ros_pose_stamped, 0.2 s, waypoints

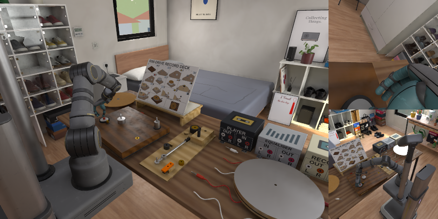R 350 387 874, 0 0 -100, -50 87 0, 21, tips 13 23 104, 18 56 105, 3 57 105. Base. Camera -183 -587 1417, 67 59 -44, 65 -76 -2
pose: {position: {x: 0.3502, y: 0.3875, z: 0.8741}, orientation: {x: 0.258, y: -0.966, z: -0.001, w: 0.000}}
gripper: {position: 0.0213}
thumb: {thumb_x: 0.0128, thumb_y: 0.0226, thumb_z: 0.1039}
index: {index_x: 0.0183, index_y: 0.0562, index_z: 0.1052}
middle: {middle_x: 0.0034, middle_y: 0.0568, middle_z: 0.1052}
base: {forward: 0.0000, left: 0.0000, turn_left: 0.000}

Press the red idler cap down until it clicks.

pose: {position: {x: 0.3497, y: 0.3871, z: 0.8732}, orientation: {x: 0.258, y: -0.966, z: -0.001, w: 0.000}}
gripper: {position: 0.0209}
thumb: {thumb_x: 0.0129, thumb_y: 0.0224, thumb_z: 0.1040}
index: {index_x: 0.0182, index_y: 0.0563, index_z: 0.1051}
middle: {middle_x: 0.0035, middle_y: 0.0569, middle_z: 0.1051}
base: {forward: -0.0001, left: -0.0001, turn_left: -0.001}
